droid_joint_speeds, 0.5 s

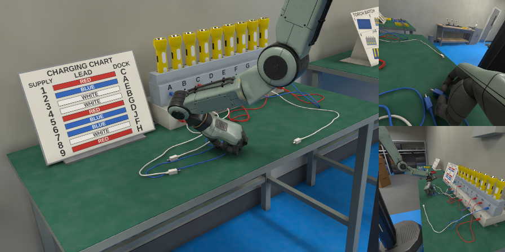R joints -8 12 58 -32 -100 170, 450 -99 0, 20 -37 -91, -87 -49 1, 0, tips 22 41 128, 25 68 130, 8 53 77, -14 51 68. Torso joints 828. Base. Camera -244 828 599, 63 -67 -40, -75 -66 -7

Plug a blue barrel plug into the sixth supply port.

[0.27, -0.12, 0.68, -0.19, -0.30, -0.56, 1.00, -0.001, -0.008, 0.007, 0.000, 0.006, 0.006, 0.000, 0.002, -0.004, 0.000, 0.004, -0.002, 0.000, 0.000, 0.000, 0.000]
